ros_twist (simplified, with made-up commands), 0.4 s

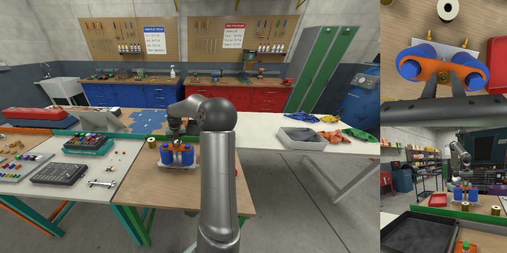R 544 -147 183, 0 0 -100, -35 -94 0, 25. Base. Camera 7 102 694, 70 -46 -55, -54 -84 0

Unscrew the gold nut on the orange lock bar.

twist: {linear: {x: 0.001, y: 0.001, z: 0.000}, angular: {x: 0.00, y: 0.00, z: 0.00}}
gripper: {position: 0.042}
cmd_vel: {linear: {x: 0.000, y: 0.000}, angular: {z: 0.000}}
